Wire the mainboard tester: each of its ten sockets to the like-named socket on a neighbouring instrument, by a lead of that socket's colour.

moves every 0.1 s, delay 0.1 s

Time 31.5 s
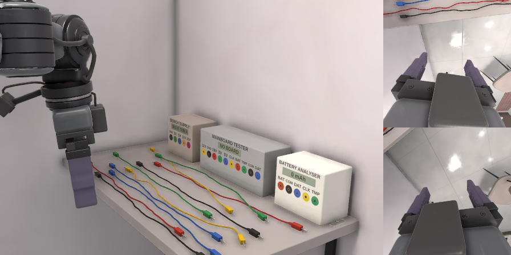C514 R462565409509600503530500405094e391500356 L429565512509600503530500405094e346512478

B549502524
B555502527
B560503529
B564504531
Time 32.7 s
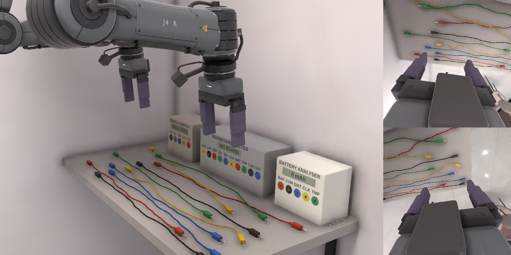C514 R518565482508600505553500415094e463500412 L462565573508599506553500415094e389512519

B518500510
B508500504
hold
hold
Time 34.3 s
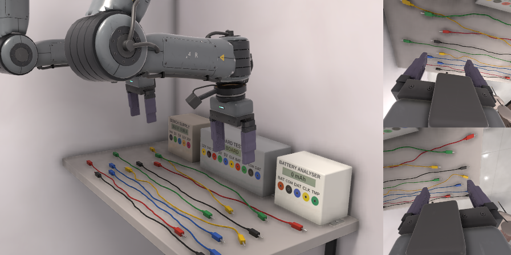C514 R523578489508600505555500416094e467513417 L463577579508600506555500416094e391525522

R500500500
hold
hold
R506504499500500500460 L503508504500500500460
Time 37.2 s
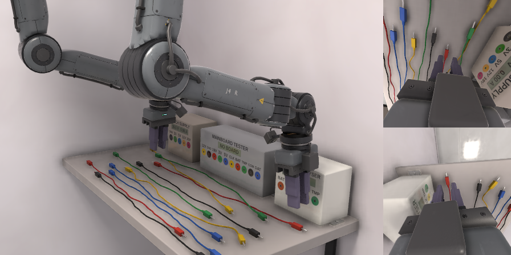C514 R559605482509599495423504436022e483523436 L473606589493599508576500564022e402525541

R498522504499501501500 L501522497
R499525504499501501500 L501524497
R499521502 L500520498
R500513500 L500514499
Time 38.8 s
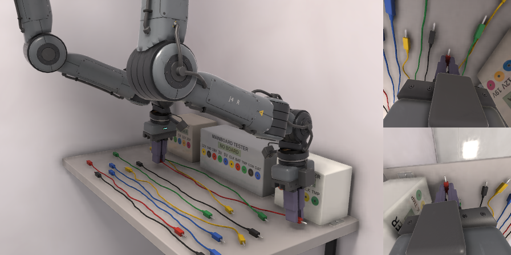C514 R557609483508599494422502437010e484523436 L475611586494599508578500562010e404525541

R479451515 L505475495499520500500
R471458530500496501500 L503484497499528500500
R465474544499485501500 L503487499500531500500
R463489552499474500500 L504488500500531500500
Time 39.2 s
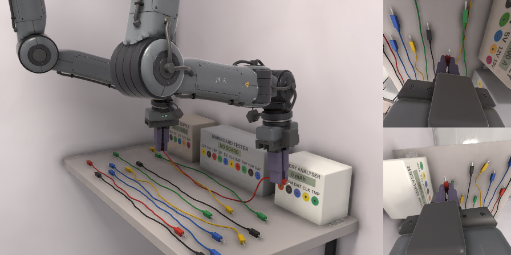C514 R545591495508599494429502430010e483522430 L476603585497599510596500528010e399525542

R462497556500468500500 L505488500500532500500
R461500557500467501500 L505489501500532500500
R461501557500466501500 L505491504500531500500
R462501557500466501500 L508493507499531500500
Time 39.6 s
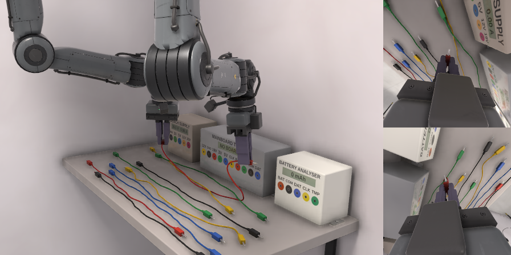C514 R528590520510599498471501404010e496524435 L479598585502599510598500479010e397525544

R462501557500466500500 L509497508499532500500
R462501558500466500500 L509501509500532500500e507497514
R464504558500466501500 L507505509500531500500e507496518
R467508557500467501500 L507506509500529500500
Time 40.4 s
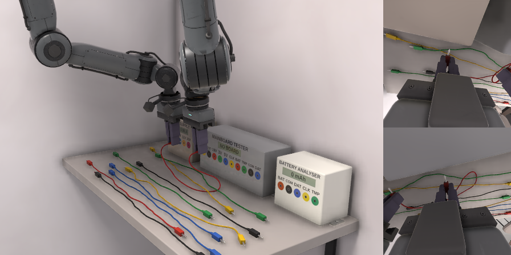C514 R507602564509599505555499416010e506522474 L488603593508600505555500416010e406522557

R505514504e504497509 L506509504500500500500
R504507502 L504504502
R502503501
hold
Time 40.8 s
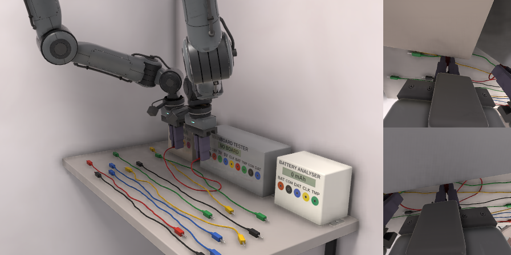C514 R508605565508600505555500417010e507521477 L489605594508600505555500416010e408521558

L500500500
R500500500
R500500501 L501500500
R503500502 L504500502
R506499504 L507499505
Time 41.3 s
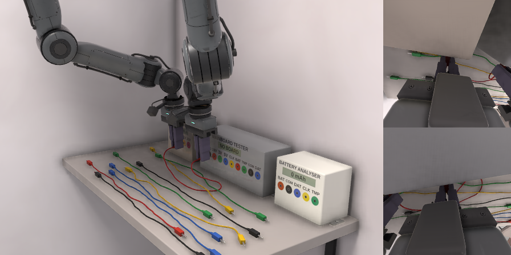C514 R509605565508600505555500417010e507521477 L489605594508600505555500416010e409521559

R507499505 L509498505
R507500504 L507499504500500499500
R507499504501501499500 L507499504
R507498504 L507497504
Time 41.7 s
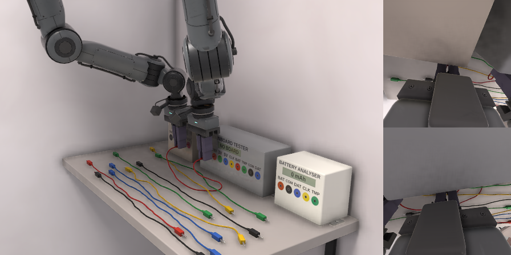C514 R511605566508600505555500417010e507521479 L491605595508600505555500416010e412520560

hold
L505496503
hold
hold
R515495509502501498500 L516492509502500496500
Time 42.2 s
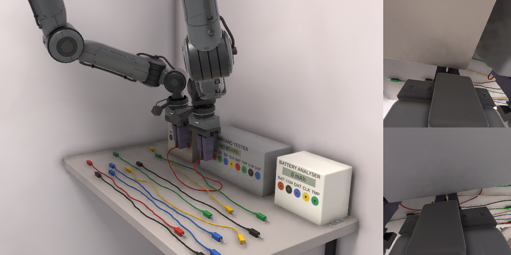C514 R511605566508600505555500416010e507521479 L492605596508600505555500416010e412520560

R524492515503502497500 L526488515503499495500
R527489517 L531485518503499494500
R528488518503502496500 L533482519503499493500
R530487519 L536481521504500492500
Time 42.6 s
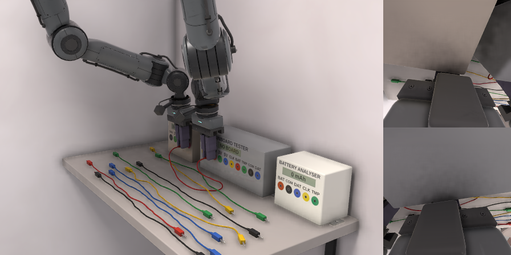C514 R513605568507600505555500416010e509519482 L494605597507600504556500417010e417518562

R532486520504503495500 L537480521505500491500
R532486521 L536480520
R531486520505503495500 L534480519
R526489517504502495500 L528483516504499492500
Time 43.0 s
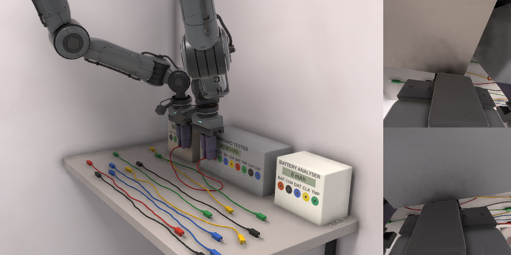C514 R513605568507600505555500416010e509519483 L494605597507600505555500417010e418517563

R520491512503502496500 L521487512503500494500
R513494508503501497500 L513492507502500496500
R507497504502500497500 L506496503502500497500
R502499500501500498500 L501499500501500498500
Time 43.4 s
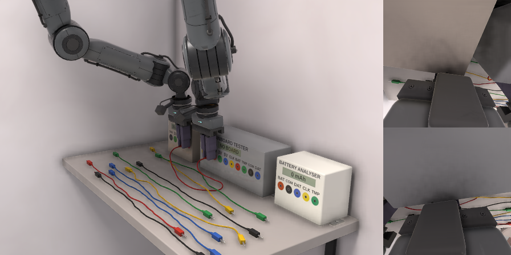C514 R513605568507600505555500417010e508520481 L494605597507600505555500417010e416519562

R499501498500500499500 L497501498500501499500
R498501498 L496501497500501500500
hold
hold
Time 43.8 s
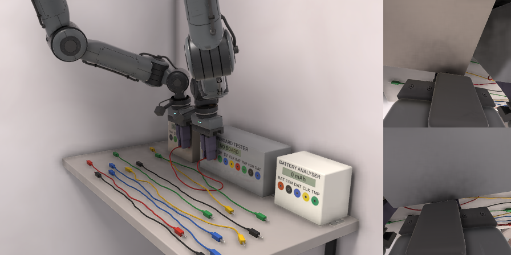C514 R513605568508600505555500416010e508520480 L494605597508599506555500416010e414519561

R499501499500500500510 L498501499500500501510
R500500500500500500508 L500501500500500500508
R500500500 L500500500
R500500500
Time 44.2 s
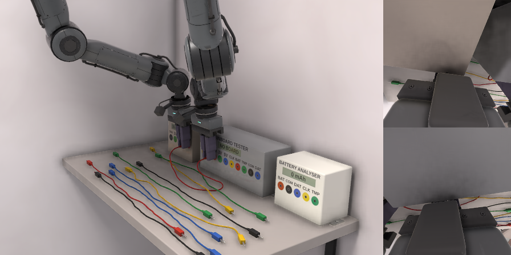C514 R513605568508599506555500417020e508520480 L494605597509599506555500416019e414519561

hold
R500499500 L500499500
R496494497 L496495498
R493487492500502500504 L492490497500499500504
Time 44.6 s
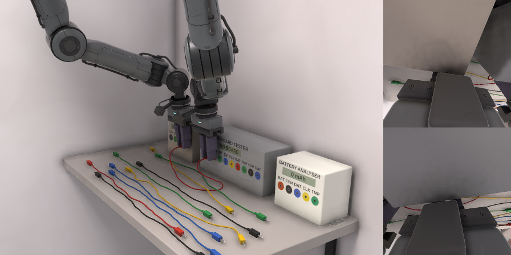C514 R513604567508599506555500417018e507521479 L494604597509599506555500416018e413520560

R493482481500509500500 L488487497500492500500
R497480471500518500500 L486486498500484501500
R506485463500525500500 L487489499499477501500
R515493459500530500500 L488491502500472500500
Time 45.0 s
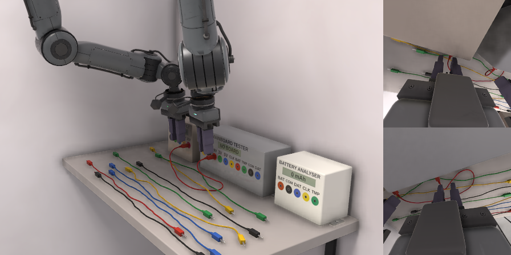C514 R512596556509600504533500406022e504524465 L488599596506600507572500431022e408522554

R520498458499531500500 L489493505500471500500
R521500458499531500500 L488495506500471500500
R522500459500531500500 L488497508500470500500
R522501458500531500500 L489498510500470500500
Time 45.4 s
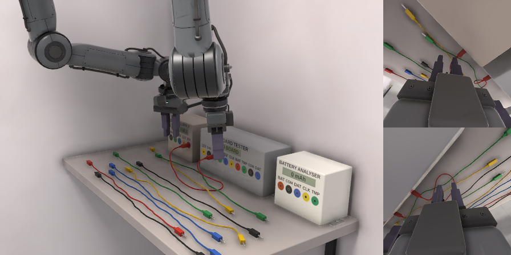C514 R522596534509600498479500402022e500525450 L482596600502600509597500476022e405524550

R521501459500531499500 L490500511501470500500
R521500460500531499500 L490501511501471500500
R521500459499531500500 L489502511500471501500
R521501458499531500500 L490503511500470500500
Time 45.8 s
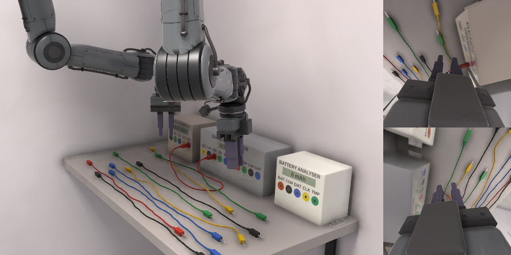C514 R530596518507600494440500420022e494524438 L478597604498600509599500516022e406524549

R521502459500531500500 L492505511501471500500
R520504461500530500500 L492507509500473500500
R517509467499525499500 L492508508500479500500
R514513473499519499500 L493509508500485500500
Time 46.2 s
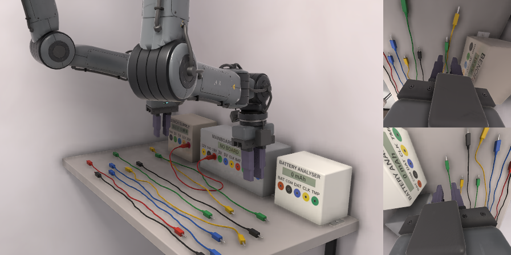C514 R539598501504600491412500453022e485523434 L474600608495600508584500554022e408523549

R509514481500511500500 L494511508500491500500
R505513489500504500500e496499500 L496511506
R503509494 L498507504
R502505496 L500504501
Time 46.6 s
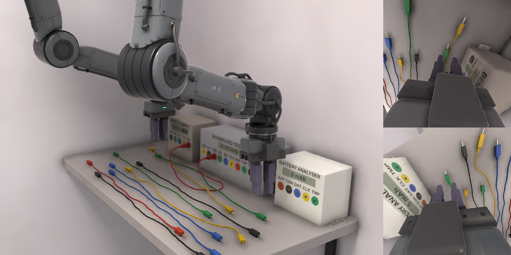C514 R542604494503599491407500463022e483523435 L472604611494600507580500561022e410523550

R500503500
hold
L500500500
hold
hold
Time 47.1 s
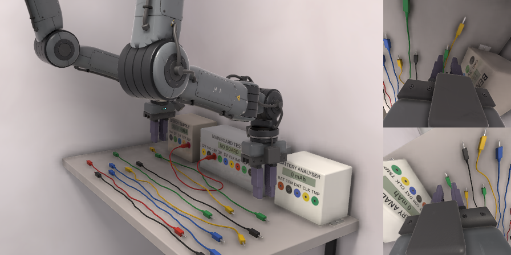C514 R542604495503600491407500463022e483523435 L472604611494600507580500560022e410523550

hold
R498506501500496500500 L501507498500501500500
R497514502500492500500 L502514495e501499504
R496520502500490500500 L503520493500502500500e503499504
R497523502500489500500 L502523496
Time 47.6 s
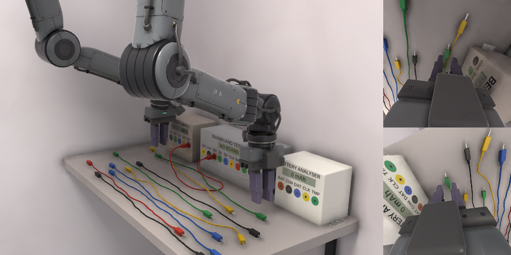C514 R540611495504599491413499451022e484523435 L473612609494600508581500559022e411522551

R499519500500493500500 L502519497500501500500
R500513500 L501512499
R500509500 L500508501
R500506500500500500478 L499506501500500500478
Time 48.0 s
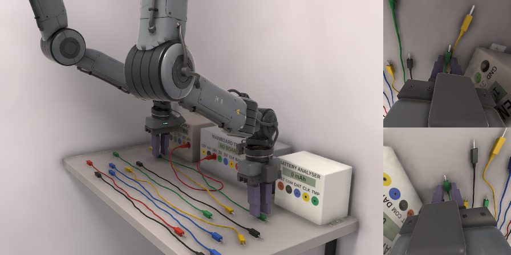C514 R540617495505599491415499448022e485524437 L473617609494600508581500558022e414522553

hold
hold
hold
hold
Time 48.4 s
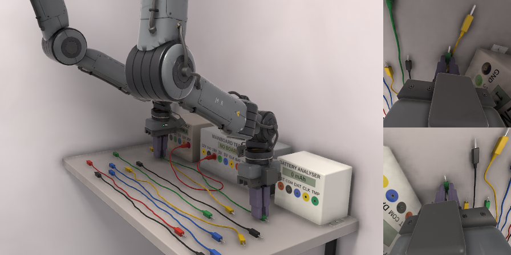C514 R540617495505599491415499448010e486524437 L473617609494600508581500558010e414521553

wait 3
R498492503 L504499494
R495482507 L508496488500501500500
R492469512 L510487484500504500500
R488458519500499500500 L509477485500509500500
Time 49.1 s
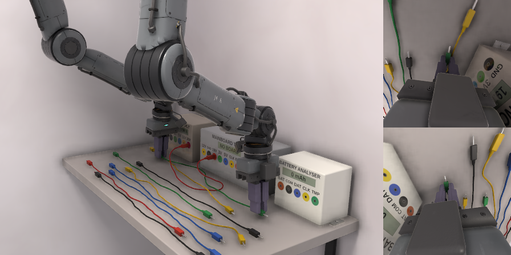C514 R539612498505599491415500448010e485523435 L475616605494600508582500557010e413522550

R483456528500492500500 L505477490500518500500
R480461534500484500500 L502482495500527500500
R479471537500476500500 L501485496500530500500
R479482536500470501500 L501485497500530500500
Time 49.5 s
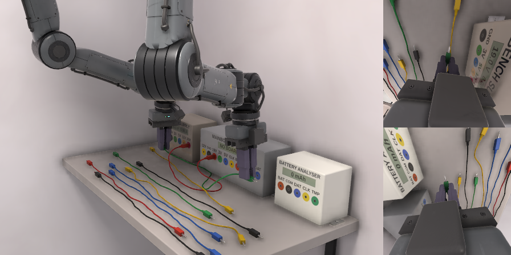C514 R531593511507599492425500434010e493523434 L477606601497599510596500528010e406524549

R478491536500467501500 L500485497500531500500
R478496536500467500500 L498484499500531500500
R478499536500467500500 L496485501499531500500
R479500537500467501500 L495487504499530500500
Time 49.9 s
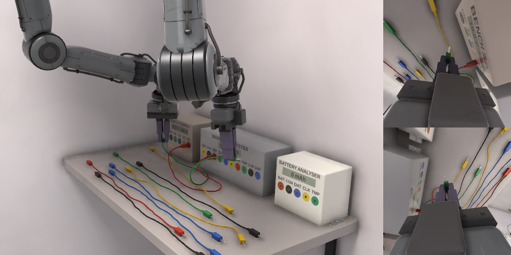C514 R520590529510599497473500404010e499524442 L477599600502599510597500474010e401524549

R478501538500467501500 L493491509500530500500e495499507
R479502538501467501500 L492496512500530500500
R482507538501468500500 L494501513500530500500
R487512536500468500500 L498506512499529500500
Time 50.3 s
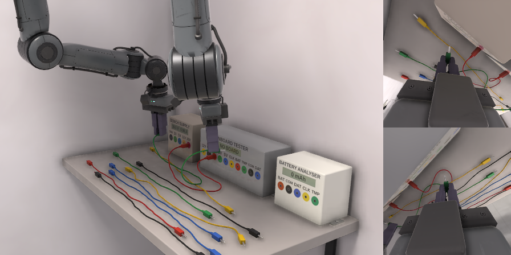C514 R512591544510600502518500402010e502525455 L474596604506599508578500437010e399523553

R494519532500472501500e510497532 L502511513499522500500
R500523526501478501500e512495529 L507513513500515500500
R505522517500487500500e510495521 L508513510500508500500
R506518510 L507511507
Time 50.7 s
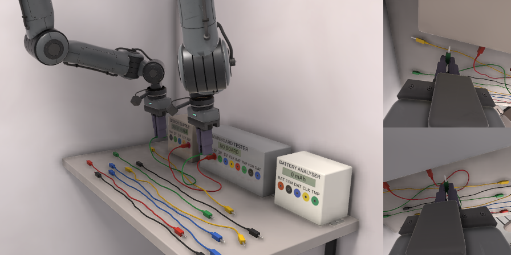C514 R511600557509599505554499416010e506523468 L476601610508600505555500417010e403520562

R504512505 L505508504
R503506502 L504504501
hold
R500501500
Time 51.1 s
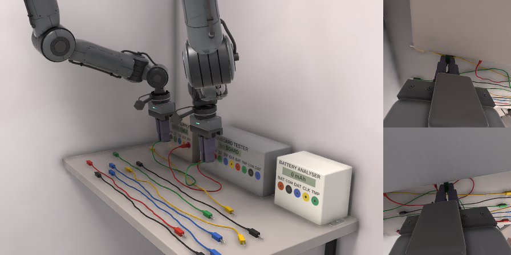C514 R512604559509600505555499417010e507523470 L478604611508600505555500416010e405520563

hold
hold
R504499502 L502501502501500498500
R507499504 L504501503502500497500
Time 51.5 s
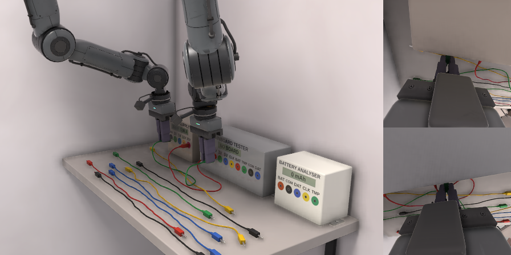C514 R512604559509600505555499416010e507523471 L478604611509599505555500416010e404520563

R507500506 L506500504502500498500
R506500505501500500500 L507499505
R506499504 L506498504500500499500
R506498504 L506498503
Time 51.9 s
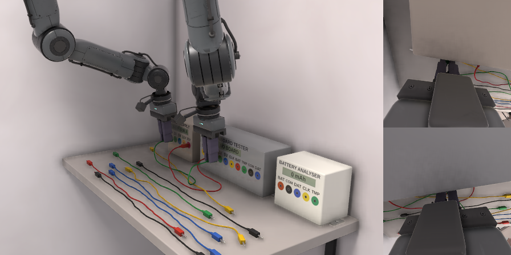C514 R515605561508600505555500417010e508522472 L479605613511599507555500416010e405519564

hold
hold
R514495509502501498500 L516493509502500497500
R523492515503502498500 L526489515503499495500
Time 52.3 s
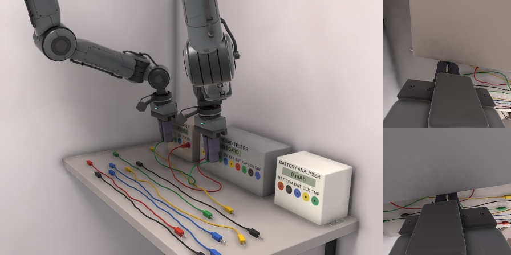C514 R515605561508600505555500417010e508522473 L480605613511599507555500416010e406519565

R526489517503502497500 L530486518503499494500
R528487518503502496500 L534483520
R530486519 L534482520504500492500
R531486521505503495500 L536481521
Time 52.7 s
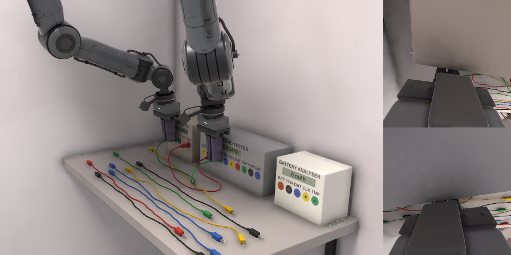C514 R517604562507600505555500416010e509521477 L482605614510599506555500417010e411517567

R531486521 L536481521
R531486520 L535482521
R525488517504502495500 L529485517504499492500
R519491513503501496500 L522489513503499494500
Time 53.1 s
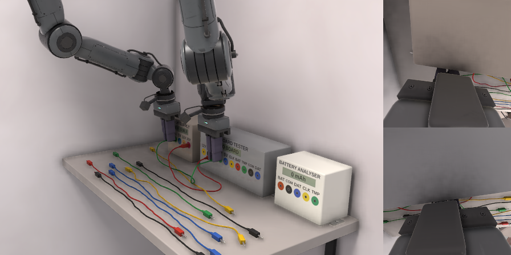C514 R517604562506600505555501416010e509521476 L482605614510599506555500417010e411517567

R512494508502501496500 L514493508503500495500
R506497504502500497500 L507497504502500497500
R502499501501500498500 L502500501501500499500
R498501498500499499500 L498502498
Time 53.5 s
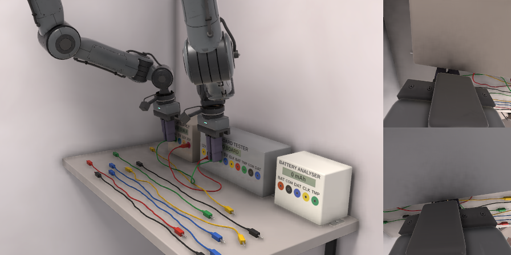C514 R517605562508600505555500416010e508522474 L482605614510599507555500417010e408518566

R497501498 L497502498500500500500
hold
R497501498 L497502498
hold
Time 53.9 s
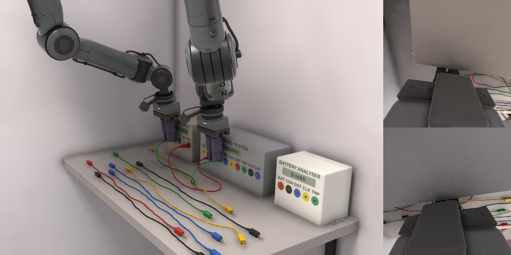C514 R517605562509599505555500417010e508522474 L482605614511599508555500417010e407519565

R497501498499500501510 L497502498499500501510
R498501499500500501504 L498501499499500501504
R499500500500500500508 L500501500500500500508
R500500500
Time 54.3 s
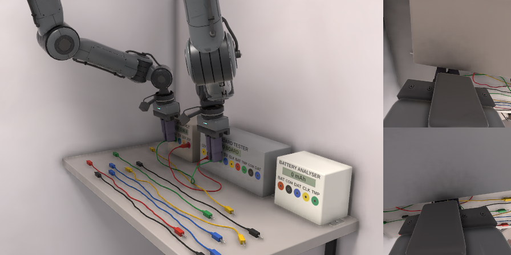C514 R517605562509599505555500417017e508522474 L482605614511599507555500417016e407519565

R500500500 L500500500
hold
R499499499 L500499500
R495493495500501500500 L496495497
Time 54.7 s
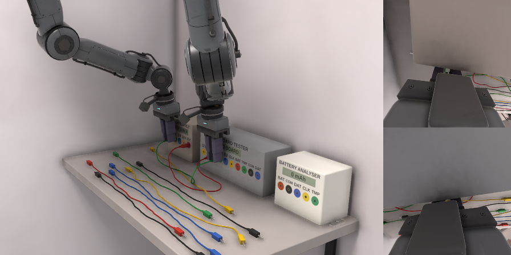C514 R517604562509599505555500417018e508522474 L482605614511599507555500417018e407519565

R492487489500503500504 L492489494500499500504
R490483476500512500500 L488486489500492500500
R491481464500522500500 L485485485499484500500
R498488453500529500500 L484488481499477500500
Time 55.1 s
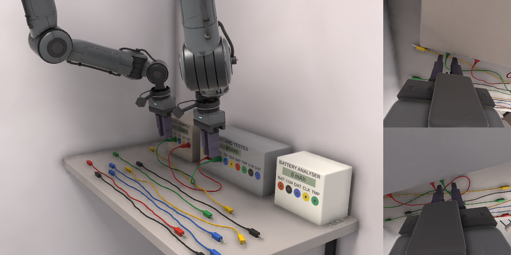C514 R513597552509599504539500408022e504525462 L477599610510599508565500424022e401522558

R505495448500532500500 L483491481499473501500
R509499446500534500500 L484495480499471501500
R509501447500534500500 L485498479500470500500
R509501447499534500500 L484499478500470500500
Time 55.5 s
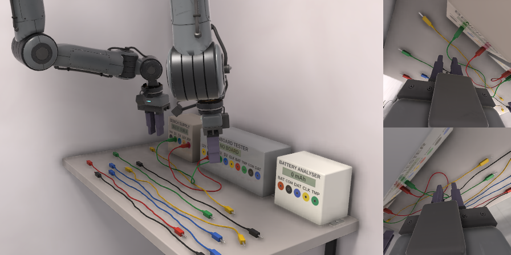C514 R516596529510600499489501401022e499524441 L470596601506599511591499460022e394525546

R510501447499534500500 L483500478499470500500
R510501448500534500500 L485501478499471500500
R510500447500534499500 L485501478500471501500
R509500447499533499500 L484501478500470501500
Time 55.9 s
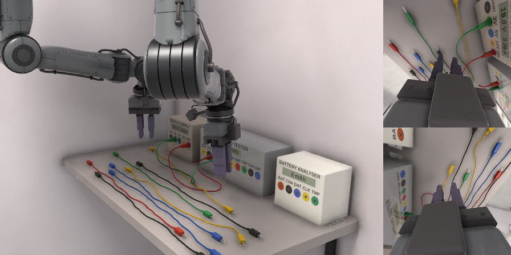C514 R521596502507600494435500424022e490520424 L461596589499599511599500511022e387525538

R509501448500533500500 L484502479499471500500
R509501449500534500500e459486483 L485505479499472500500
R509502449499533500500e458487492 L486507480500473500500
R510507454500529500500e457491504 L488509484500477500500
